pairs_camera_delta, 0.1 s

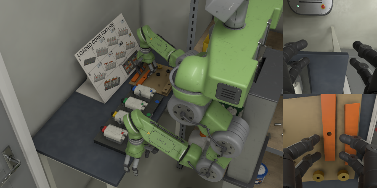R 25 -120 2004, 2 71 70, -86 -34 37, 33, tips 19 -24 147, 18 25 146, -18 25 146, -18 -25 146. L -16 281 1499, 2 72 70, -45 63 -63, 80, tips 19 48 146, 18 -48 146, -18 -48 146, -18 48 147. Base. Camera 1355, -2 -71 -70

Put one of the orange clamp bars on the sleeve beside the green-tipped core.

R: position x=+2 y=+11 z=+10 grip=-8 thumb thumb_x=+0 thumb_y=+5 thumb_z=+0 index index_x=+0 index_y=-4 index_z=+0 middle middle_x=+0 middle_y=-4 middle_z=+0 ring ring_x=+0 ring_y=+4 ring_z=+0 | L: position x=+0 y=+0 z=+0 grip=+1 thumb thumb_x=+0 thumb_y=+0 thumb_z=+0 index index_x=+0 index_y=-1 index_z=+0 middle middle_x=+0 middle_y=-1 middle_z=+0 ring ring_x=+0 ring_y=+0 ring_z=+0 | base forward=+0 left=+0 turn_left=+0.0
